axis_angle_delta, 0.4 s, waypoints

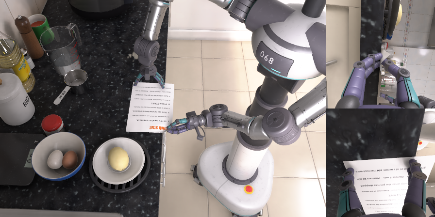R 320 -310 920, 0 1 -100, -70 71 0, 83, tips 0 -50 96, 8 49 97, -8 49 97. L 388 -130 910, 90 -43 0, 0 0 100, 0, tips 0 5 96, 8 -3 97, -8 -3 97. Camera 763 258 1752, -39 -44 -81, -74 68 -1

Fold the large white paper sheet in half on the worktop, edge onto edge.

right position: -0.1 0.0 -0.2; rotation: -0.44 0.89 0.13 0.1; thumb: 0.0 0.2 0.0; index: 0.0 -0.2 0.1; middle: 0.0 0.0 0.0
left position: 0.0 -0.2 1.0; rotation: 0.70 -0.71 0.00 13.3; gripper: 0.0; thumb: 0.0 -0.4 -0.2; index: 0.0 0.3 -0.1; middle: 0.0 0.4 -0.2
